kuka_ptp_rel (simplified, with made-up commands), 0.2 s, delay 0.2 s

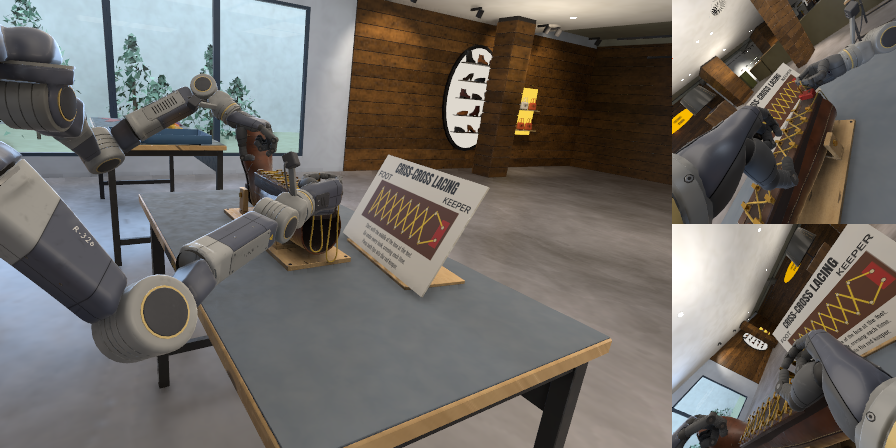R joints -4 45 -48 65 45 0 81, 614 201 212, 10 99 14, 99 -11 1, 0, tips 18 39 106, 19 54 109, 6 45 62, -10 43 56, -22 41 51. L joints 77 67 -54 86 98 -76 -39, 513 374 217, 27 -21 -94, -74 58 -34, 22, tips 17 -21 106, 17 -72 108, 6 -44 75, -10 -40 66, -22 -39 59. Torso joints 519. Base. Camera 338 -706 391, 33 90 -29, 95 -32 8

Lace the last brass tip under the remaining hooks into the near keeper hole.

R: PTP_REL {A1 0.04, A2 -0.07, A3 0.02, A4 0.09, A5 -0.01, A6 -0.04, A7 -0.04}
R: GRIP(0.5)
L: GRIP(21.8)
